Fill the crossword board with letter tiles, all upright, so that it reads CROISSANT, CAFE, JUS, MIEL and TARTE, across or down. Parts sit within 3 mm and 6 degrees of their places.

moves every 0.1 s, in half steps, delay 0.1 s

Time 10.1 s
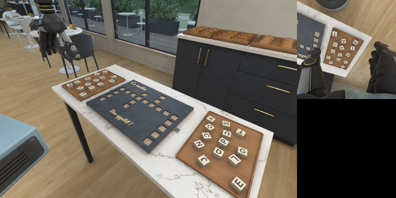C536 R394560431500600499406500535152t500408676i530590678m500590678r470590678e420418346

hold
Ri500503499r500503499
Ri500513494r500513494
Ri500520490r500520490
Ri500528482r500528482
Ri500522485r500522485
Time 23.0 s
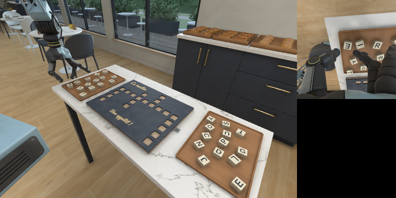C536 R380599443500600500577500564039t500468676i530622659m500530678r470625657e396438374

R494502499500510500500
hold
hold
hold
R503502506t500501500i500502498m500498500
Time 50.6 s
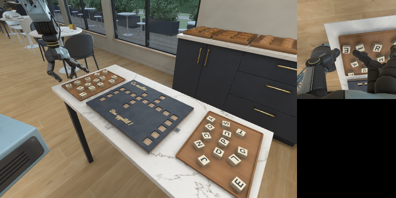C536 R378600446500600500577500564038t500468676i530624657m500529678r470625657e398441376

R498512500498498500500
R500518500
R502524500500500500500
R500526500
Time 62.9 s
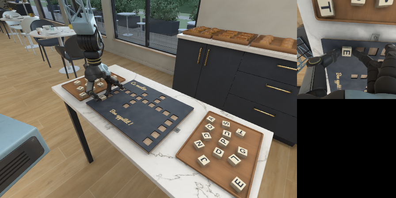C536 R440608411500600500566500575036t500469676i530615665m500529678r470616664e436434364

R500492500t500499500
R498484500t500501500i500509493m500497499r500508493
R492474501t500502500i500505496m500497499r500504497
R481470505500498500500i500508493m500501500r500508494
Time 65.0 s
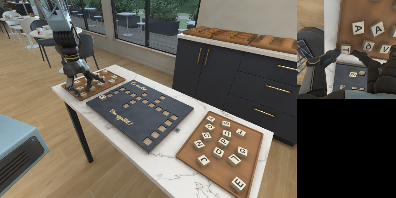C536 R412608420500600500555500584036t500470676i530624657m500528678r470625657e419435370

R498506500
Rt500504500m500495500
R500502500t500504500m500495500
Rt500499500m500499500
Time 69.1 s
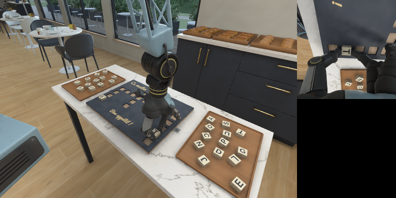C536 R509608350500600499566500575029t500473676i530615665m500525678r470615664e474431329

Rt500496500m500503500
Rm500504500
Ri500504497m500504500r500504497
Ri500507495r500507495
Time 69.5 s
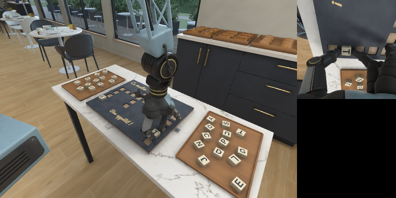C536 R509608350500600500566500575035t500469676i530615664m500527678r470615664e475431329

R500498500i500508494r500507494
R500492500i500506495r500506495
R502486500i500504497
R506478497500502500500
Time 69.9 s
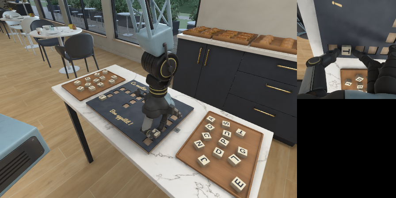C536 R509607350500600500566500575037t500469676i530623659m500529678r470623658e474430329

R519472493500506500500
R540470487500514500500
R563476479500522500500
R587482473500528500500
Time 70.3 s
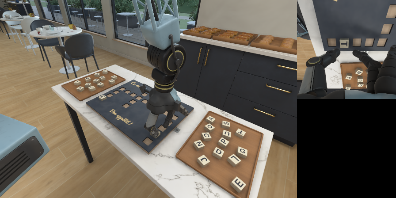C536 R515602348500600500571500570037t500469676i530625657m500529678r470624657e472428325

R600490469500532500500
R608500466500536500500
R604506468500534500500
R587508473502530500500
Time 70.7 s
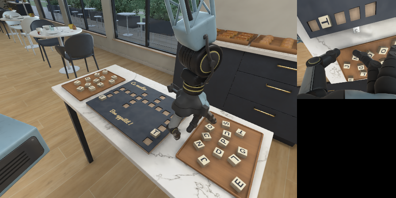C536 R537600342500600500586501551037t500469676i530625657m500529678r470624657e479431322

R565508479502522498500
R542506487500514498500
R523504494
R508502499500502498500
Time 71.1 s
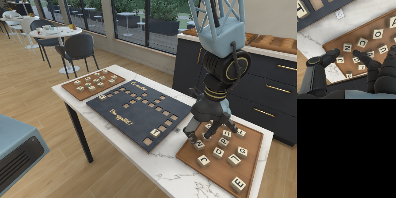C536 R549602338499600500593501538037t500469676i530624657m500529678r470624657e487437321

hold
hold
hold
R500506500500502500500
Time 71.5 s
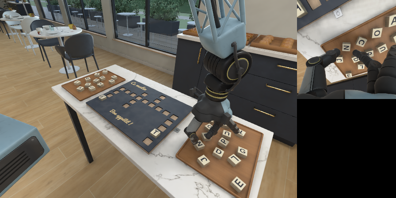C536 R550602338500600500593500537037t500469676i530624657m500529678r470624657e487437321

R498512502
R498522502
R500528502
R500528500
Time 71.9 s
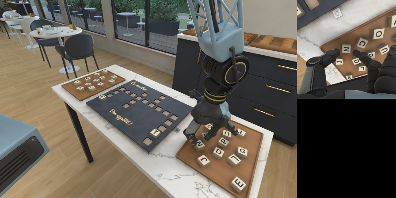C536 R550605338500600500593500536037t500469676i530624657m500529678r470624657e488439322

R500524500t500502500m500498500
R500516500t500505500m500495500
R500510500
Rt500505500m500495500
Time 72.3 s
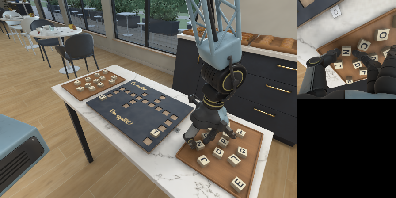C536 R550610338500600500593500536035t500470676i530624657m500528678r470624657e491442323

Rt500505500m500495500
Rt500502500m500498500
Rt500502499i500499501m500496498r500499501
R500498500i500497503m500496498r500497503
R500492500i500496503r500496503
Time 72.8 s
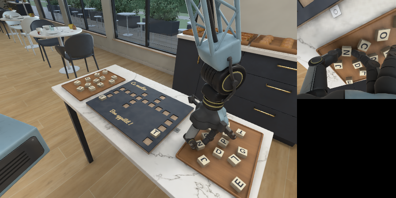C536 R550610338500600500593500536027t500474676i530624658m500524678r470624657e491442323

R498484500i500496503m500497499r500496503
R497474505
R492466512500496500500i500495504r500495504
R484462527500492500500
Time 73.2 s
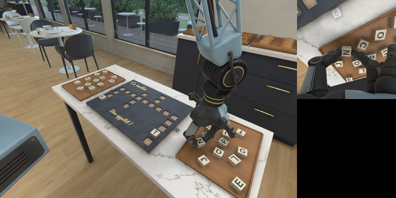C536 R549606339500600500593500537027t500474676i530620661m500524678r470620661e490440322

R473464545500486500500
R463472567500480500500
R451480583498476500500
R445492595498472502500
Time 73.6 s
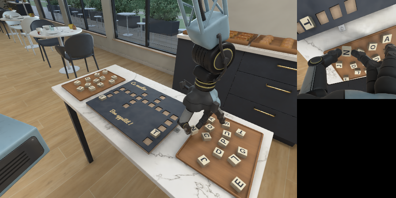C536 R543599350501600500588499548027t500474676i530615665m500524678r470615665e483435325

R442502599500470502500
R444512599500472500500
R447514594500474500500
R453516581500476500500
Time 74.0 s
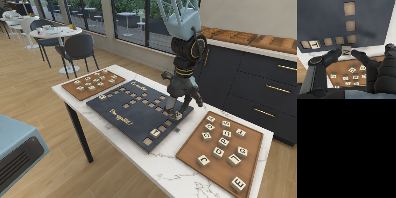C536 R531600371500600499576500565027t500474676i530615665m500524678r470615665e476435335

R462514563502480500500
R475512543502486500500
R484508527
R494504513500498502500
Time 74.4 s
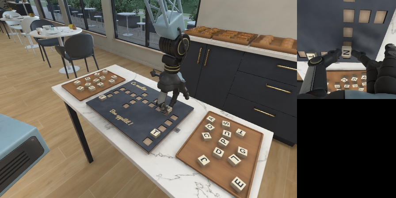C536 R523603383500600500567500574027t500474676i530615665m500524678r470615665e474437342

hold
hold
hold
R498508498
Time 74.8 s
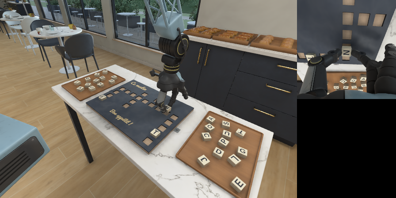C536 R523603384500600500567500575027t500474676i530615665m500524678r470615665e474438343

R498518500500498500500i500499500m500498500r500499500
R498522500t500501500i500499500m500499500r500499500
R500520500t500499500i500501500m500501500r500501500
R500514498
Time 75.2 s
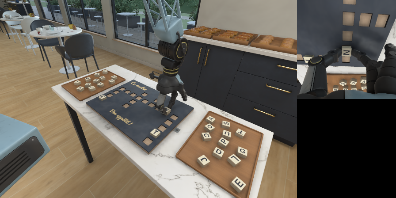C536 R523607384500600500566501575028t500474676i530614665m500524678r470614665e475440344

R500506500t500498500m500501500
Rm500501500
Rt500496500i500502498m500503500r500502498
hold
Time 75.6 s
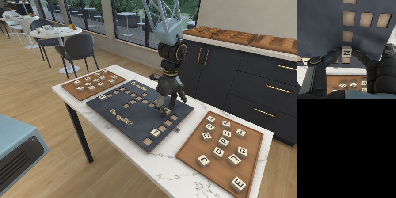C536 R523608384500600500566500575031t500472676i530615665m500526678r470615665e476441345

Ri500504497m500503500r500504497
Ri500508493r500508493
Rt500499500r500509493
R500496500i500508493r500508493
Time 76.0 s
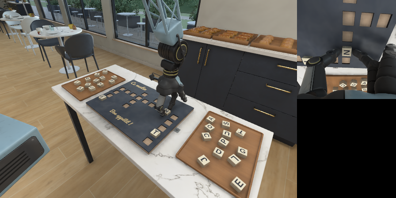C536 R523608384500600500566500575037t500469676i530617663m500529678r470617663e476441345

R500492500i500508493r500505496
R504484497500502500500i500508493r500503497
R509476494500506500500i500505496
R524472486500516500500r500501498
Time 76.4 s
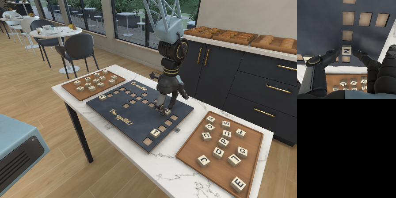C536 R523606384500600500567500574037t500469676i530624658m500529678r470623659e475440344

R541472477500528500500r500504496
R563476465500542500500
R582482456500554498500r500505496
R593490448500562500500r500505496
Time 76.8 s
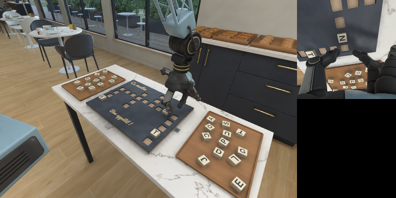C536 R534600378500600500583500556037t500469676i530625657m500529678r470621660e476438341

R602496442502568500500
R605502440500570500500r500501499
R606506442500570498500
R602510444500568498500
